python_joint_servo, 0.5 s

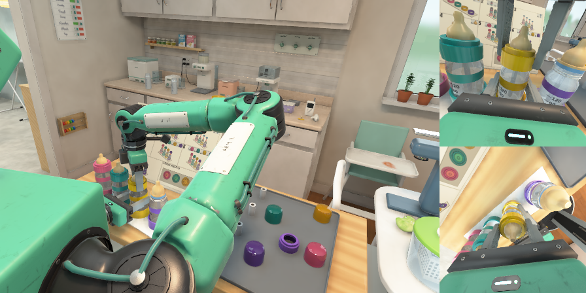R joints 108 17 -106 100 -74 78 -48, 537 0 125, 0 0 -100, -80 -59 0, 56. L joints 40 32 -76 126 149 63 75, 540 -1 66, 91 -41 -9, -41 -91 0, 53. Torso joints 618. Base. Camera -109 -344 585, 90 13 -42, 17 -98 6
right.servo_j([1.889, 0.304, -1.844, 1.739, -1.293, 1.353, -0.843])
right.gripper.move(0.056)
left.servo_j([0.702, 0.560, -1.332, 2.206, 2.603, 1.093, 1.305])
left.gripper.move(0.053)
torso.move(0.618)
base.move(0.000, 0.000, 0.000)

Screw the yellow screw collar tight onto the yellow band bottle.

right.servo_j([1.977, 0.267, -1.954, 1.728, -1.206, 1.269, 0.159])
right.gripper.move(0.046)
left.servo_j([0.706, 0.559, -1.332, 2.209, 2.611, 1.097, 1.297])
left.gripper.move(0.043)
torso.move(0.617)
